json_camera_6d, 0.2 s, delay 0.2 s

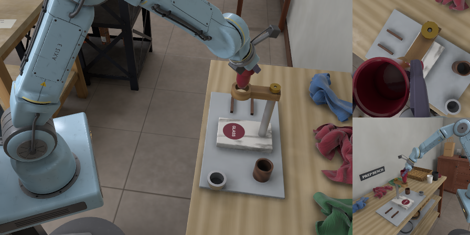R 218 -136 896, 54 26 80, 56 60 -57, 58. Base. Camera 890, -1 -68 -73
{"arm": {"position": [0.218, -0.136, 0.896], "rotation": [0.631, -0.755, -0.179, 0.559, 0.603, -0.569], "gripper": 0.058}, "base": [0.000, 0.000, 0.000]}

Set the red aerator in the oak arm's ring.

{"arm": {"position": [0.220, -0.105, 0.933], "rotation": [0.631, -0.755, -0.181, 0.559, 0.603, -0.569], "gripper": 0.049}, "base": [0.000, 0.000, 0.000]}
